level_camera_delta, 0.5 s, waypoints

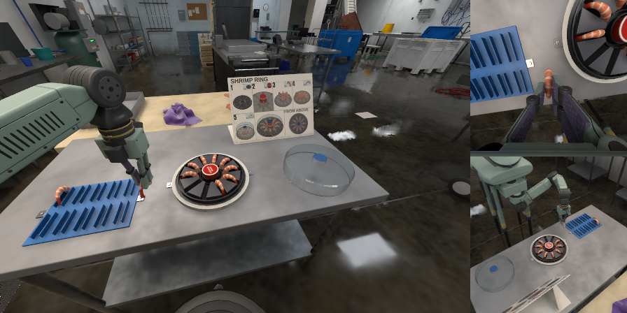R -257 340 321, -1 100 0, 100 1 3, 12. Base. Camera 1312, 0 63 78, 100 0 0

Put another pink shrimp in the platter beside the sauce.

R637506535500512499495
